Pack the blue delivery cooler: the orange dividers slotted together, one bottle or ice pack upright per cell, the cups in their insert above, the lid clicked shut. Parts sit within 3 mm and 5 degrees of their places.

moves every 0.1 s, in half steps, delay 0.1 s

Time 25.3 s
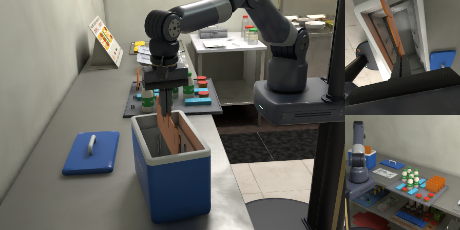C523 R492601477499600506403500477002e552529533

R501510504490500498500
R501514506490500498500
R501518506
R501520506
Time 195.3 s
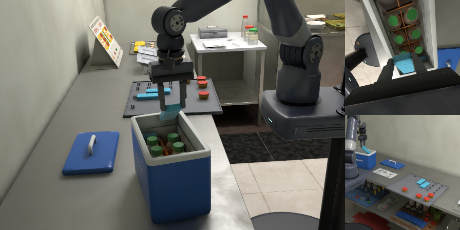C523 R497602488501600499403500477046e561507529

R493470541
R492458545
R491462549
R489468551
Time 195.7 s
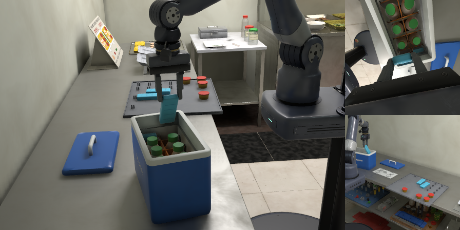C523 R495595497501600500403501477046e563504534

R489472553
R489480551
R492488545502500500507
R496496528
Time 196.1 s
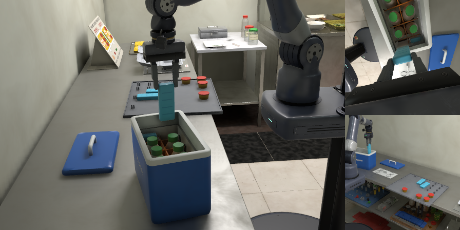C523 R492591507501600500403501477046e564502539

R500500510
R504504493
R505508485
R504506489
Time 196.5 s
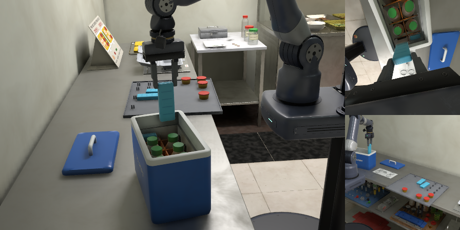C523 R492592506501600501403501477046e564502538

hold
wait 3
R502496500
hold
hold
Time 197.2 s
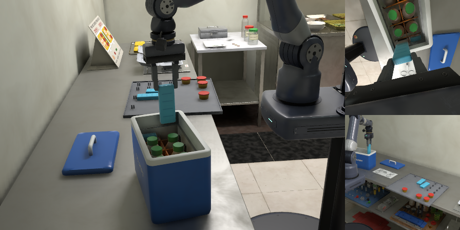C523 R492593506501600501403501477046e564502538

hold
R504522499504500501500
R505548497510498502500
R503564497508498500500
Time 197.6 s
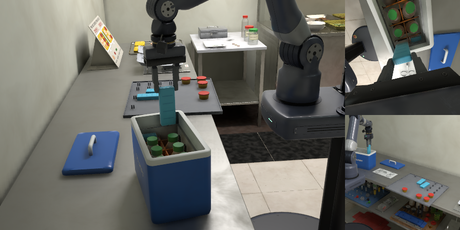C523 R493598505500600504403501476046e562504536

R502572498504500499500
R500576502
R500576502500500500500
R500576502500500498500
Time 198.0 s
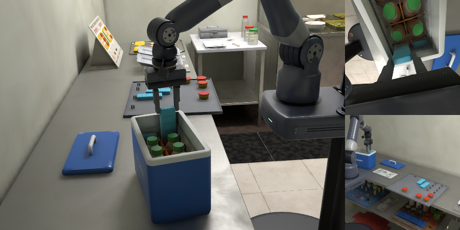C523 R493614505501600506403502476046e556509532

R500570500500500498500
R502556500500500498500
R503538503500500498500
R503528503
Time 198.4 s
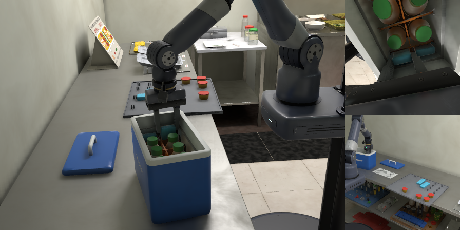C523 R492627505503600507403504476046e550514530

R502524502
R502512502
R502504502
hold
